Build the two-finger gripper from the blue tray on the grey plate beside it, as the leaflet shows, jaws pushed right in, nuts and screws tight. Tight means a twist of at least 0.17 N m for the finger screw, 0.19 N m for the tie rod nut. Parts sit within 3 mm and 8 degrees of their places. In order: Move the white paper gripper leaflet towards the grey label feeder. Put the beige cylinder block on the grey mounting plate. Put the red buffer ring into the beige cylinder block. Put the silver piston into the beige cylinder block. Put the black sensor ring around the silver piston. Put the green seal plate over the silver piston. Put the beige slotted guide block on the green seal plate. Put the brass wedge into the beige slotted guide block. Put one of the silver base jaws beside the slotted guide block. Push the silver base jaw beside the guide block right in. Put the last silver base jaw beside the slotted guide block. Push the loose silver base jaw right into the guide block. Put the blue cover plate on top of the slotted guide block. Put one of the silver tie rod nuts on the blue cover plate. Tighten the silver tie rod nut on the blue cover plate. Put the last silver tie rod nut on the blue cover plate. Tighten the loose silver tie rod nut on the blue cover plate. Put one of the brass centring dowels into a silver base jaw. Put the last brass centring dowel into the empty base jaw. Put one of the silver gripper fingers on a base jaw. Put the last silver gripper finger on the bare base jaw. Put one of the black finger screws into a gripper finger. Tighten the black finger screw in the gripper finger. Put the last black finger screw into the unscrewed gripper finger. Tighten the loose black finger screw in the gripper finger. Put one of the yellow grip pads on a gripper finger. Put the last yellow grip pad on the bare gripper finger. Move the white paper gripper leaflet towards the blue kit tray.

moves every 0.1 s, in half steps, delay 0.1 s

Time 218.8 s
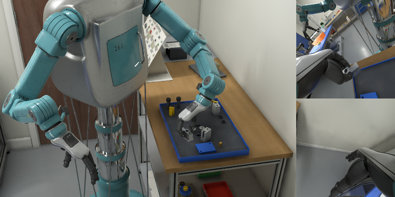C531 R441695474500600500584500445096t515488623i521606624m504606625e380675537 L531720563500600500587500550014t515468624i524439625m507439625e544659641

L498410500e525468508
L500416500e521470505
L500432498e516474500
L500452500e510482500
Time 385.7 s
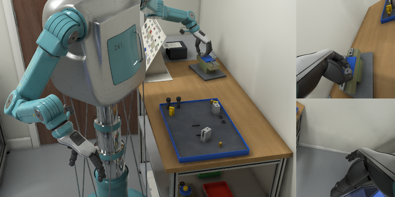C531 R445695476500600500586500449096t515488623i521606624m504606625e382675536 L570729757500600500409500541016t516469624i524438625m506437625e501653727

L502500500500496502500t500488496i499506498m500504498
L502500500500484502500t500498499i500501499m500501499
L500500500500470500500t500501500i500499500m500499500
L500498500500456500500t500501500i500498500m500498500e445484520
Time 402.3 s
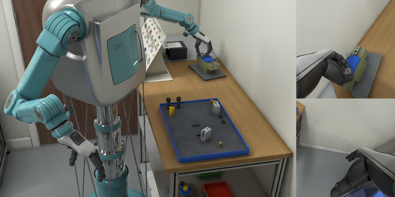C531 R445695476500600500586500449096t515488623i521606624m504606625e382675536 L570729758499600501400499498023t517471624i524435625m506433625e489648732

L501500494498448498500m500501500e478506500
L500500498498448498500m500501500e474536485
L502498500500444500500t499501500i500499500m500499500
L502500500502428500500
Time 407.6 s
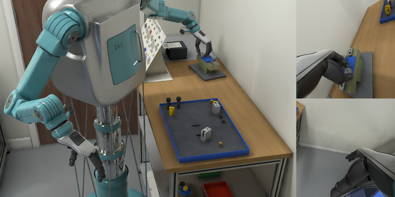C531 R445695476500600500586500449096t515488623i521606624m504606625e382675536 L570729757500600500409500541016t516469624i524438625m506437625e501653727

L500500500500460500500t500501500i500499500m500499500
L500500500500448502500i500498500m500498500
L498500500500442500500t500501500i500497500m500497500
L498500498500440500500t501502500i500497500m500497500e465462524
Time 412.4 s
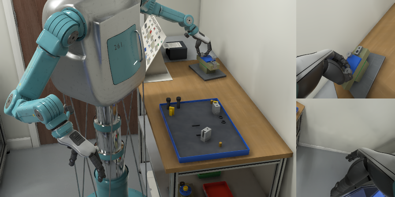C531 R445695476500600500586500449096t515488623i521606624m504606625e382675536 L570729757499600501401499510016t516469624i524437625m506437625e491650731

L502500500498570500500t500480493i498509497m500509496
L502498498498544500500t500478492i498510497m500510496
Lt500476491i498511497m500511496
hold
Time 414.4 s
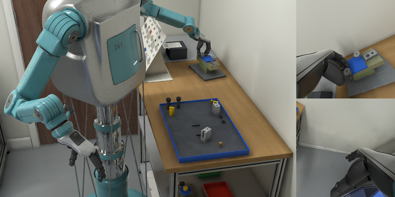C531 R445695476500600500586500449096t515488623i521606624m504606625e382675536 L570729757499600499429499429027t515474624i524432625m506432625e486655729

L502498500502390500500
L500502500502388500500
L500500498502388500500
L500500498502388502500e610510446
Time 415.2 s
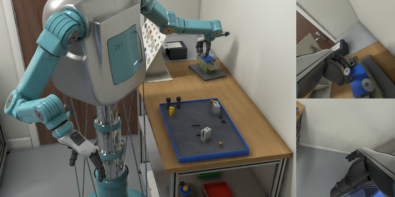C531 R445695476500600500586500449096t515488623i521606624m504606625e382675536 L571729757500600500554500416028t515474624i524432625m506432625e518664710

hold
hold
L502502500500504500500t500496500i500503500m500504500
L500500500500508500500t500495500i500504500m500505500
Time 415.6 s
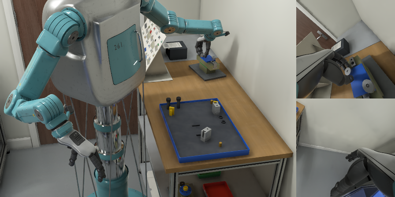C531 R445695476500600500586500449096t515488623i521606624m504606625e382675536 L571729757500600500553500415026t515474624i524433625m506433625e518664710

L498500500500516500500t500495500i500504500m500505500
L500500500500530500500i500504500m500500499
L500502500500562500500t500490497i499504499m500505498
L500502500500594500500t502478492i499510497m499511495
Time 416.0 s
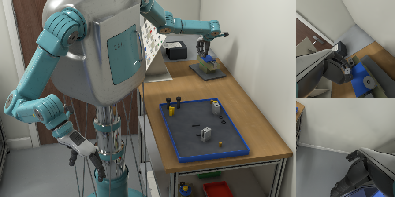C531 R445695476500600500586500449096t515488623i521606624m504606625e382675536 L571729757500600500530500405019t516469624i524436625m506435625e509666713

L498500500500608500500t502475490i498510496m499513495e393484559
L498500502498612500500t502474489i498511496m499514494
L498500502498612502500t501472488i498512496m500515494
L498500502500610500500t500471487i498513495m500516493
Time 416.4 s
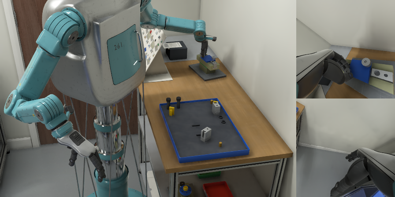C531 R445695476500600500586500449096t515488623i521606624m504606625e382675536 L571729757499600500453499412015t518467624i523437625m506436625e489661724

L498500502500596498500m500515493e466436546
L500500502498580500500t499474489i499512496m500514494
L500500502498570502500t498477490i499510496m500513494e514434533
L500500502498560500500t498478491i499509497m500513495e520450522
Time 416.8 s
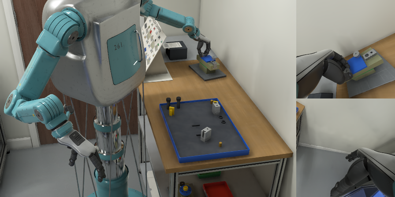C531 R445695476500600500586500449096t515488623i521606624m504606625e382675536 L570729757499600500410499456015t517467624i524438624m507436625e486647733

L499500504500550498500t499479492i498508497m499512495e515478509
L499498504500546500500e507508495
L501498504500546500500t499479492i499507498
L503500505500548500500
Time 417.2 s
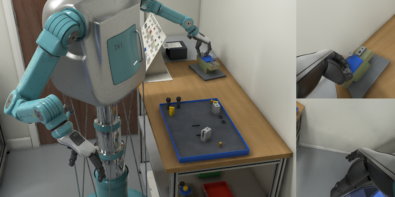C531 R445695476500600500586500449096t515488623i521606624m504606625e382675536 L570729757499600500400499490016t517468624i523438624m506436625e488647733

L503500505500558500500t499477491i499509497e530546473
L503500505500568500500
L504500503498570500500
L504498501498546500500
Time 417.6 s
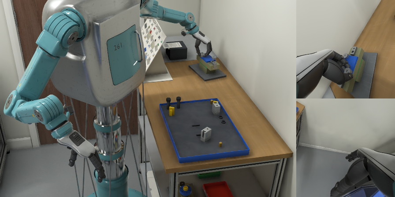C531 R445695476500600500586500449096t515488623i521606624m504606625e382676536 L570729757499600501406499535016t517468624i524437624m506437624e499653728

L502498500498518500500
L502498498500504500500
hold
Lt498478491m500511496
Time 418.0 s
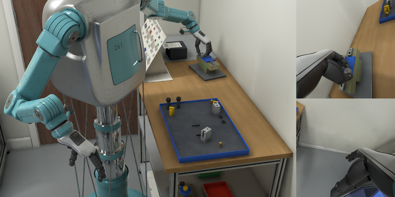C531 R445695476500600500586500449096t515488623i521606624m504606625e382676536 L570729757500600500410500543016t517468624i524437624m506436624e502653727

hold
L504500501500492500500t498488496i499505498m500506498
L504500501500480500500t501500500i500499500m499500500
L502500500500464500500t500501500m500499500
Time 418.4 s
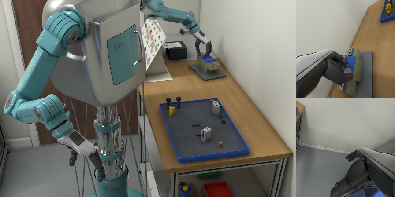C531 R445695476500600500586500449096t515488623i521606624m504606625e382676536 L570729757500600500408500539017t517469624i524437624m506436625e501653727

L502500500500448500500i500498500m500498500
L500500500500440500500t500500499i500498500m500498499
L500500498500438500500t500501500i500497500m500497500
L501500496498442500500t500501500i500498500m500499500e474470517
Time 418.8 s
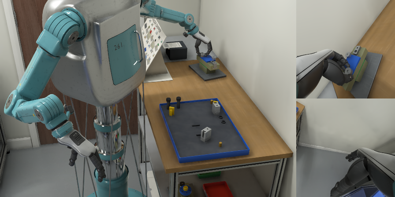C531 R445695476500600500586500449096t515488623i521606624m504606625e382676536 L570729758499600501400499497022t517471624i524434625m506434624e488650731

L501500496498444498500e478492506
L501500496498444498500i500502500e478524490
L500500498500444500500i500502500
L502500500500430500500t500502500i500501500
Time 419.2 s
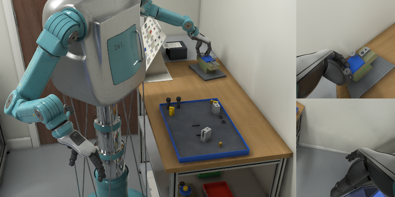C531 R445695476500600500586500449096t515488623i521606624m504606625e382675536 L570729757499600499409499458023t517472624i524434625m506433625e484653730

L502500502502410500500
L502500502502396500500
L502498502502390500500i500499500
L500500500502388500500t499501500m500499500
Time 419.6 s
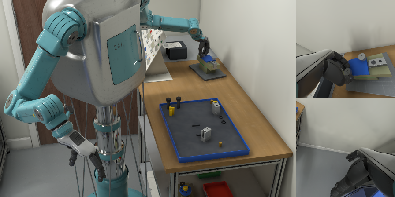C531 R445695476500600500586500449096t515488623i521606624m504606625e382675536 L571729757500600499458499409025t517474624i524434625m506433625e490667719

L500500500502388500500i500498501
L500502500502386502500
L502500500502386502500m501499501
L500498498502416502500
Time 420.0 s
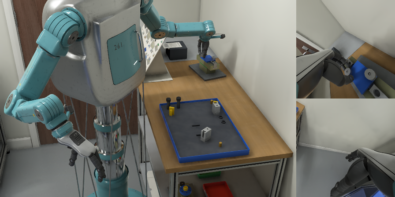C531 R445695476500600500586500449096t515488623i521606624m504606625e382675536 L571729757501600500538500408027t516474624i524432625m506432625e512669707

L498498498500460502500
L496500497500490502500
L498500500
hold
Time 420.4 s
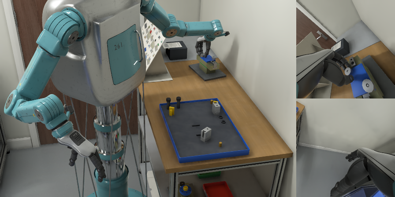C531 R445695476500600500586500449096t515488623i521606624m504606625e382675536 L571729757500600500554500416028t516474624i524432625m507432626e519667705

hold
L502500500e499490514
Le498484520
hold
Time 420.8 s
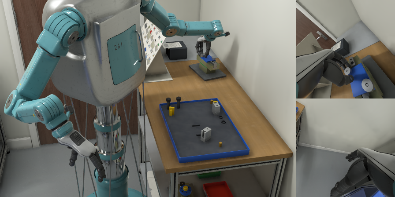C531 R445695476500600500586500449096t515488623i521606624m504606625e382675536 L571729757500600500553501415028t516474624i524432625m507432626e518665708

hold
hold
L500500500500504500500t499498501i499504500m500504500
L500500500500508500500t499496501i499506500m500506500
L500502500498516500500m500506500
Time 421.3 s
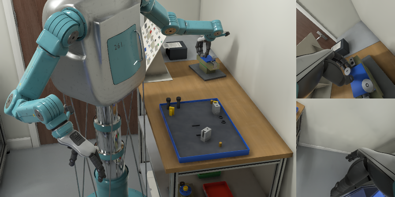C531 R445695476500600500586500449096t515488623i521606624m504606625e382675536 L571729757500600500553501415027t516474624i524433626m507432626e518665708

L500502500498530500500t500499499i500501499m500502499e461508521
L500502500500562500500t501492498i500504499m499504498
L500500500500594500500t501486496i499507498m499506497
L500500500498608500500t502478492i498511496m499511495
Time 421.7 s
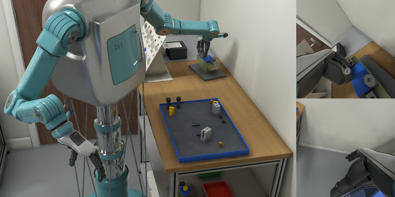C531 R445695476500600500586500449096t515488623i521606624m504606625e382675536 L571729757499600500521500402019t515470624i524437625m506436625e503667715

L500500500498610500500t503471487i498515494m500515493e402472554
L500500500498612500500t503473489i498514495m500513494
L500498500498610498500t502472489i498515495m500514494
L500498500498594498500t502473489e466438546
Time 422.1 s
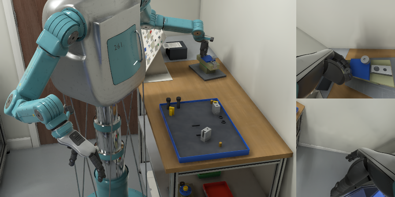C531 R445695476500600500586500449096t515488623i521606624m504606625e382675536 L570730757499600500443499418016t516468624i524438625m506437625e486659726

L500500500498576500500t502475490i497514496m499513495
L500500500500568500500t502479492i497511496m499511496
L500500500500560500500t502481494i497509497m499510497e519444526
L500500502500552500500t502484495i498508497m500508497e518472512
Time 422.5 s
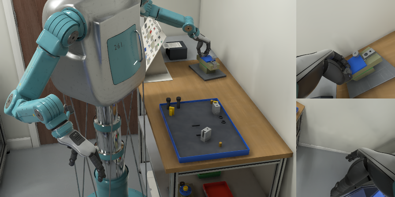C531 R445695476500600500586500449096t515488623i521606624m504606625e382675536 L570730757499600500408499461016t515468624i524438625m506437625e487646733

L501500504498548500500t502486495
L502500502498548500500t501490497i499505498m501505498
L502500502500550500500t500488496i499507498m500505498
L500500502500558500500t500481494i499510497m500508497
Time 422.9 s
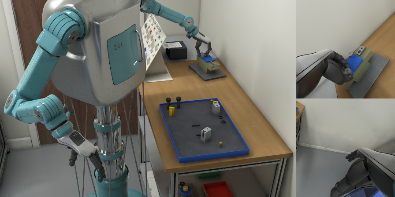C531 R445696476500600500586500449096t515488623i521606624m504606625e382675536 L570729757499600500400499496017t517470624i524437625m506438625e490650731

L500500500500566500500t500476491i498513496m500510496
L502500500498568500500t500475491m500511496
L502500498498548500500t499476491
L500498498t499477492m499510496
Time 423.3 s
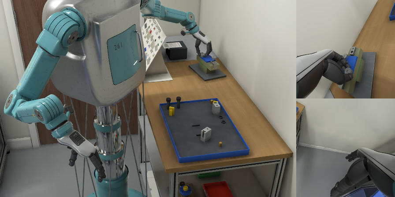C531 R445695476500600500586500449096t515488623i521606624m504606625e382675536 L570729758500600500408500539016t517469624i524438625m507438625e503653726

Lt499479492i498511496m499508496
Lt498481494i498510497m499507497
Lt498483494i498509497m500506497
L502500500500494502500t499491498i499505499m500504499
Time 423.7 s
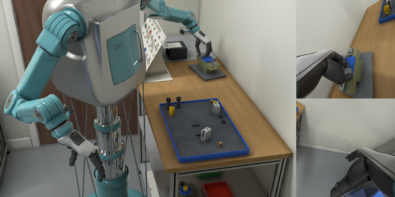C531 R445695476500600500586500449096t515488623i521606624m504606625e382675536 L570729757500600500410500543017t516469624i524437625m506438625e503653726

L502500500500482502500t500499500i500501500m500501500
L500500500500466500500t500501500i500499500m500499500
L500500500500450500500t500501500i500498500m500499500e436486524
L500500500500440500500t500501500i500498500m500498500
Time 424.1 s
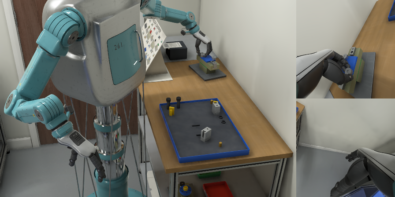C531 R445695476500600500586500449096t515488623i521606624m504606625e382675536 L570729758499600500402499521021t516472624i524435626m506437625e494652729

L498500498500438500500t501502500i500498500m500497500
L498500498500446498500t501503499i500497499m500497499
L501500496500456498500m500498500
L501502496498460500500t499501500m500498500e509462514
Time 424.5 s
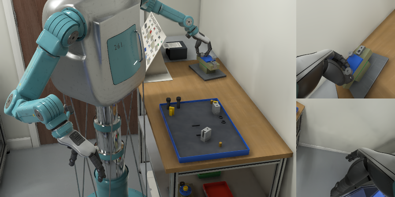C531 R445695476500600500586500449096t515488623i521606624m504606625e382675536 L570729758499600501402499482026t517474624i524432625m506434625e490642735

L501500496498462500500e492502500
L500500498498462500500
L502498500500456498500t499500500
L502500502500438500500
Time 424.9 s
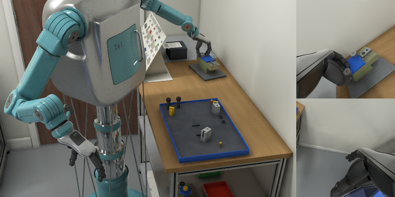C531 R445695476500600500586500449096t515488623i521606624m504606625e382675536 L570729757499600499411499455027t516474624i524432625m506432625e487646733

L502500502502416500500
L502500502502400500500e521572455
L502498500502392500500
L502500500502388500500
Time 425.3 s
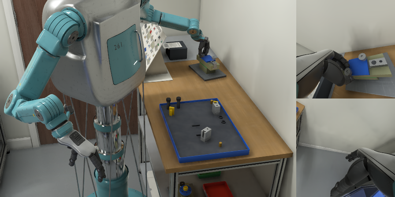C531 R445696476500600500586500449096t515488623i521606624m504606625e382675536 L571729757500600499459499409027t515474624i524432625m506432625e490661724

L502500500502388500500
L502500500502388502500
L502500500502390502500
L500500498500420502500
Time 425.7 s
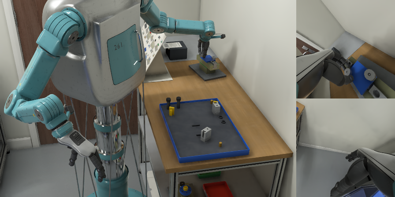C531 R445695476500600500586500449096t515488623i521606624m504606625e382675536 L571729757501600500528499404027t515474624i524432625m506432625e505666715

L498498498500464502500
hold
hold
hold
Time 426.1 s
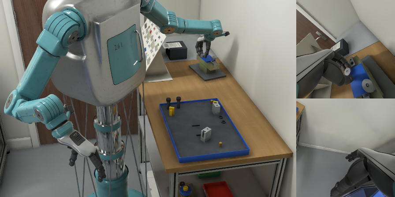C531 R445695476500600500586500449096t515488623i521606624m504606625e382675536 L571729757500600500552500415027t515474624i524432625m506432625e517664710

L500502498500504500500t500497500i500502500m500503500
L500502498500508500500t500496500i500503500m500504500
L498500500500516500500t500496500m500504500e479502514
L500500500500530500500t500496500i500503500m500499500
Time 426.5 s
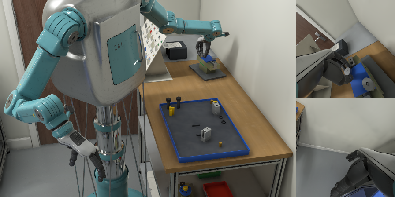C531 R445695476500600500586500449096t515488623i521606624m504606625e382675536 L571729757500600500549500413022t515471624i524434625m506434625e516665710

L500500500500562500500i500503501
L500500500500590500500t500502500i500503501
L498500502500604500500t500495499i499501500m500504499
L498500500498608500500t501480493i498508496m500511496e408466555
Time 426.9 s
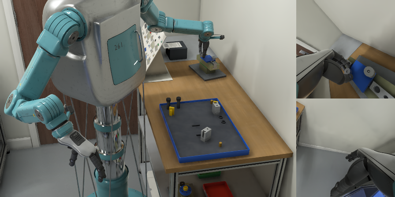C531 R445695476500600500586500449096t515488623i521606624m504606625e382675536 L571729757500600500491500400020t516471624i524436626m506434625e498664719

L498500500498610500500t503467486i498514494m499516493
L498500502500608500500t503467485i498516494m499516493
L500498502500594498500t502467484i498517494m500516493
L500498502498582500500e496428542
